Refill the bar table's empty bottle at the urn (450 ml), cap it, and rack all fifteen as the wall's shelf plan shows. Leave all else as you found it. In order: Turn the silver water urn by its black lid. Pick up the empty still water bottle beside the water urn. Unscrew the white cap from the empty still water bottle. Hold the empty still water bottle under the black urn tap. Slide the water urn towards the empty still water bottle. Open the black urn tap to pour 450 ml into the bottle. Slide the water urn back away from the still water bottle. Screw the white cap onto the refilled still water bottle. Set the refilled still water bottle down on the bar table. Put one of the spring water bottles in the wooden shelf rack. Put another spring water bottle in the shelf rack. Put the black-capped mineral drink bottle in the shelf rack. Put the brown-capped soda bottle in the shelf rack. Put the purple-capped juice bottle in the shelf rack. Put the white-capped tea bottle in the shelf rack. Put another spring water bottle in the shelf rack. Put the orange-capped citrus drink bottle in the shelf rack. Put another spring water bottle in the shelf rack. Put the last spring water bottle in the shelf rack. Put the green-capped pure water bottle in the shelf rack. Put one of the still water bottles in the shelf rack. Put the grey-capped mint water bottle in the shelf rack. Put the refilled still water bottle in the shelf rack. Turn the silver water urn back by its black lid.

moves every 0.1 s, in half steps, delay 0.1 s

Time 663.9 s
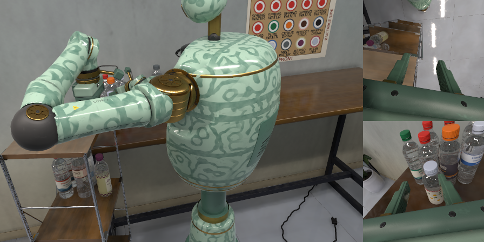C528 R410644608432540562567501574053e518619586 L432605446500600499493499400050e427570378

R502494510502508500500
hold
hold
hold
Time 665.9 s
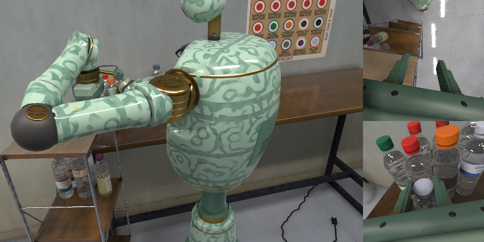C528 R399652620436539566572500570034e505616578 L432605446500600500493500400050e427570378

R508488485500496500500
R516478463500490500500
R531478432500482502500
R547486403500474502500
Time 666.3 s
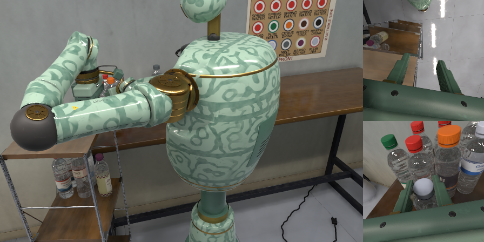C528 R401650615433540563568499573034e512618583 L432605447500600499493500400050e427570378

R556492387500468502500
R557492381500466500500
R555492381498466500500
R555492381498464500500e554502521
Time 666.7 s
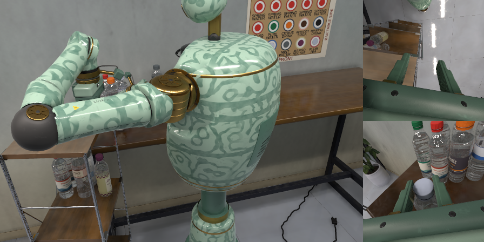C528 R413649591421540546550500587034e527622588 L432605446500600500493500400050e427570378

R557494381500464502500e550500518
R557498381500464502500
R554512386500466502500
R547530391500468500500
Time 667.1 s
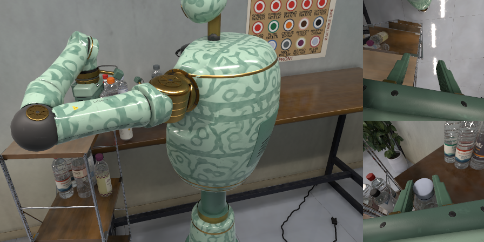C528 R424649569412539527529500596034e535622591 L432605446500600500493500400050e427570378

R538554398500472500500
R529572406500476500500
R516586412
R502588416
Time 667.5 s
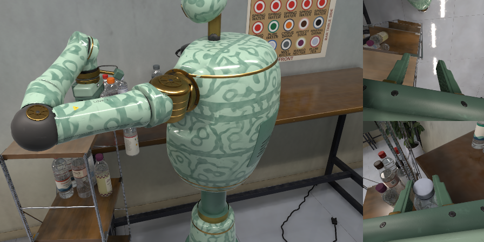C528 R433662546408539508508500600034e539631584 L432605446500600499493499400050e427570378

R489586423500506500500
R480578430500514500500
R479560447500516500500
R484542462500514500500
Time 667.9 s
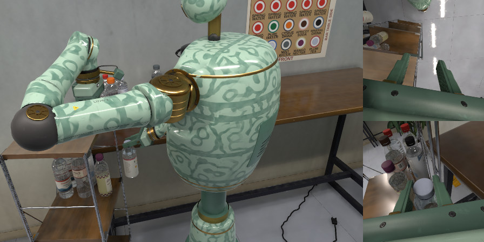C528 R429680530409539513514500599034e533644566 L432605446500600499493499400050e427570378

R493522481
hold
hold
hold
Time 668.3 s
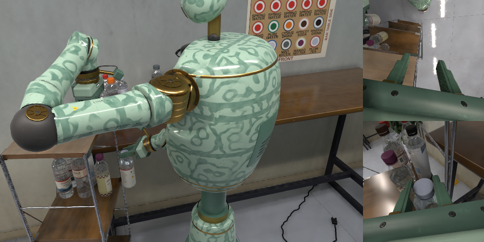C528 R428685527410540517519500598034e532646562 L432605446500600500493500400050e427570378

hold
hold
R474498504
R447498509
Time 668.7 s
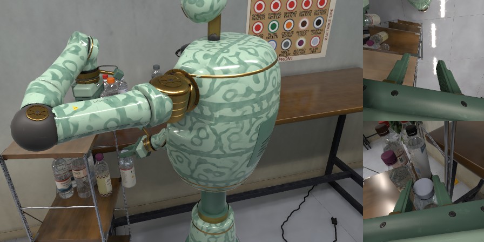C528 R428685527410540517519500598034e532646562 L432605446500600500493500400050e427570378

R423496511
R415498512
R419500511
R435502511
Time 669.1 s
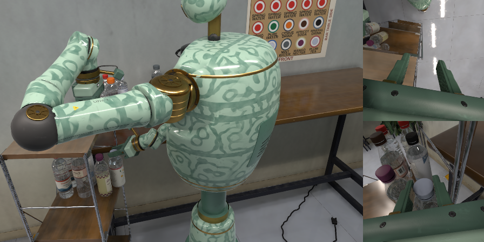C528 R413685529410539518519500598034e520643558 L432605446500600499493499400050e427570378

R463508508
R487514504
R498510500
hold
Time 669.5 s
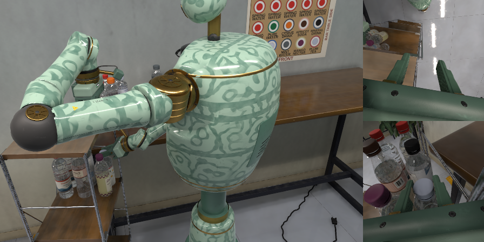C528 R403686531410539517519500598034e512640554 L432605446500600500493499400050e427570378

hold
R502510502
R502510502498500500514
hold
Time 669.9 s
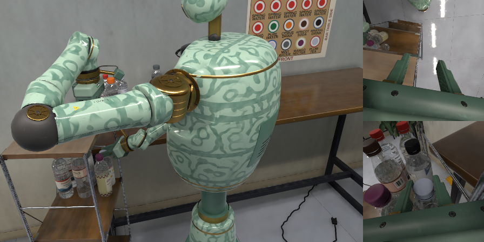C528 R403686531410539518519499598034e512640554 L433605446500600500493500400050e427570378

hold
hold
R506498499
R525488494
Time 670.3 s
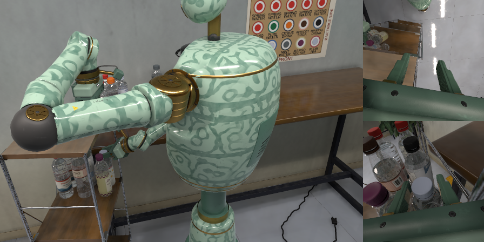C528 R403688531410539517519500598048e512641554 L432605446500600500493500400050e427570378

R551476488500502500500
R575470477500504502500
R590470467503508506500e566526507
R594470468504512510500
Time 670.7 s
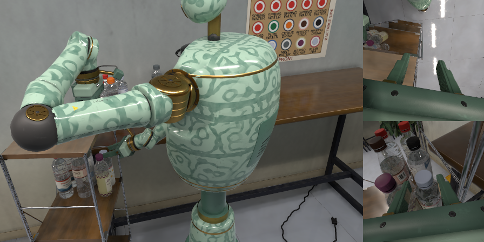C528 R415683527410538519520500598048e524645557 L432605446500600500493500400050e427570378

R592468483504516512500
R581462521506520513500
R567456562509524515503
R558452592509528517500
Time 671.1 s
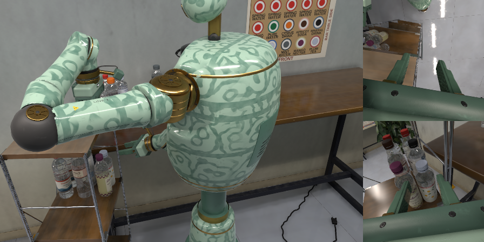C528 R433675528410530531532498595048e539649558 L432605446500600500493500400050e427570378

R556452604507530517500
R561456601507528515500
R568464594506524511500
R580474582503520508500e569480537
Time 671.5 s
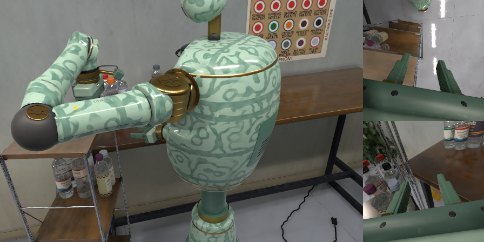C528 R444667546414520548548499588051e549648563 L432605446500600500493500400050e427570378

R593484570503516506500e577472538
R603496558500512502500e587466536
R611504546
R611508536498504498500
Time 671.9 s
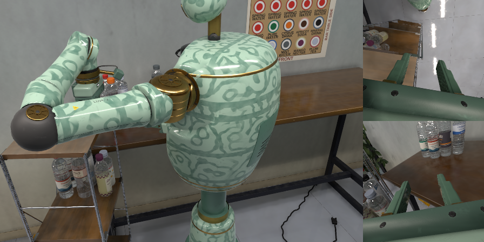C528 R463664561419517557558500582051e565642571 L432605446500600500493500400050e427570378

R605508531497504496500
R585508524497504496500
R562506518
R532504511
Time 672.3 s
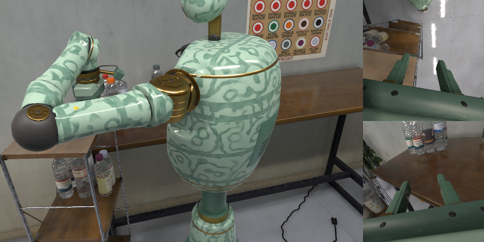C528 R484665568421520558559500581051e582631577 L433605446500600500493500400050e427570378

R511502504
hold
hold
B500500502
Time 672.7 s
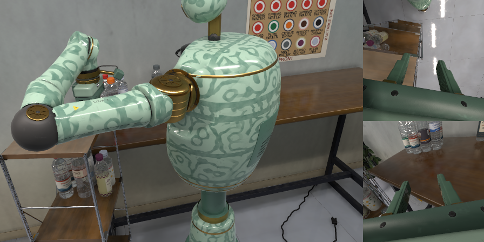C528 R488666569421520558560500580051e585629578 L432605446500600500493500400050e427570378

B500499510
B500497521
B500496533
B501495544
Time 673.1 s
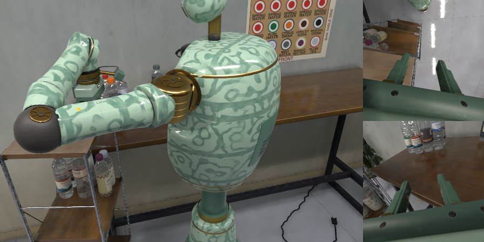C528 R484666568419520555556500583051e579629582 L434605443500600500497500400050e433570373

B501493554
B501492562
B501491568
B501491574
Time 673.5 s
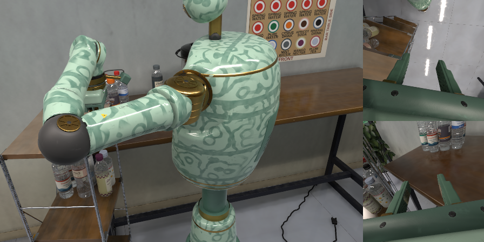C528 R470666563411520541542500591051e560629593 L442605431500600500514500401050e454570362

R500500500500500498500 B501491578
B501490579
R500498500500500500500 B501490579
B501490578
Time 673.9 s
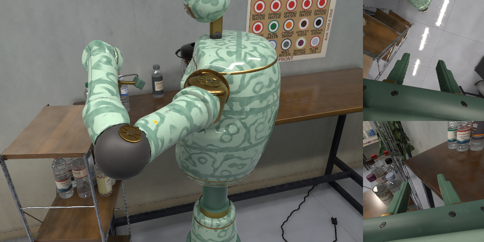C528 R455666553405521522523500597051e540629601 L453605419500600500533500406050e476570354

B501491575
B501491569
B501492562
B500494553
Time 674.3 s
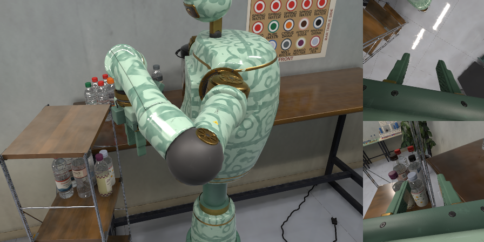C528 R440666539402520499498500600051e508629605 L471605407500600500555500417050e511570350

B500495544
B500496533
B500497522
B500498511
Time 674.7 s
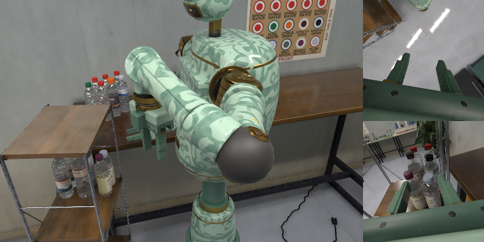C528 R434666530403520487486500599051e496629604 L480605403500600500565500424050e525570351

hold
hold
hold
R494490525500496502500
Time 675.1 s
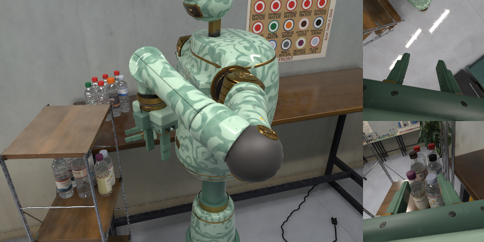C528 R433666529403520486485500599051e495629604 L481605403500600500566500425050e526570351

R487482555499490504500
R478474585499484504500
R475468604499484504500
R474464614499486504500
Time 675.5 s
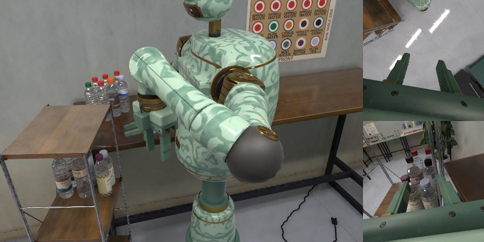C528 R430662542404518477477500597051e491609616 L481605403500600500566500425050e526570351

R475464616498492502500
R475462618
R475462620502502500500
R478462621502506498500
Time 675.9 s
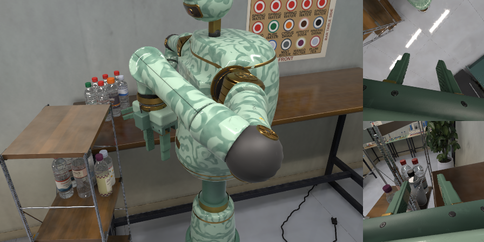C528 R425654567406517472471501596051e487582621 L481605403500600500566500425050e526570351

R478462623502508498500
R478462623502508498500
R478462623501508496500
R478462623501508496500
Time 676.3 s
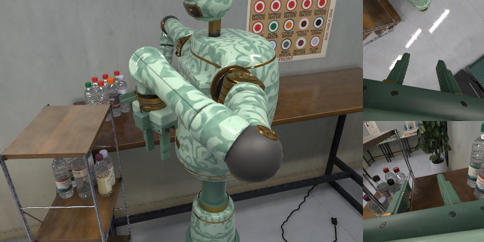C528 R420646593405520476475500597051e485564619 L481605403500600500566500425050e526570351

R480464623502508498500
R480464623502508498500
R480464623502508498500
R482466623502508498500
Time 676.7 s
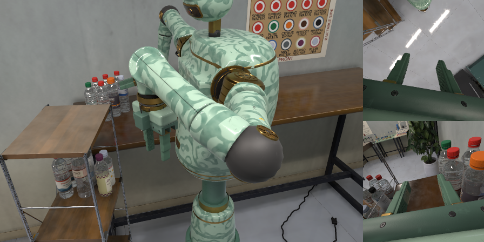C528 R415638618405523480479500598051e485556618 L481605403500600500566500425050e526570351

R486472624502508498500
R490482625500510498500
R497492626500512500500
R504500623500512500500
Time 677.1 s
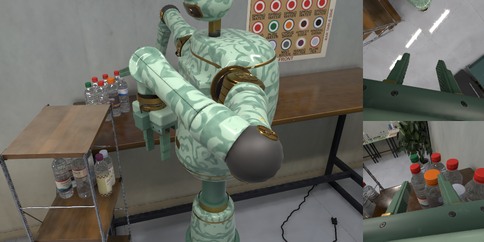C528 R412633645404525485485500599051e485560619 L481605403500600500566500425050e526570351

R509506614500512502500
R509510592502512502500
R507508566
R504506534500506500500
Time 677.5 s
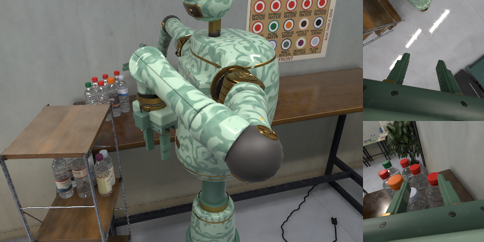C528 R413633665403524491491500600051e487570621 L481605403500600500566500425050e526570351

R502506510
hold
R502502500
R498504500
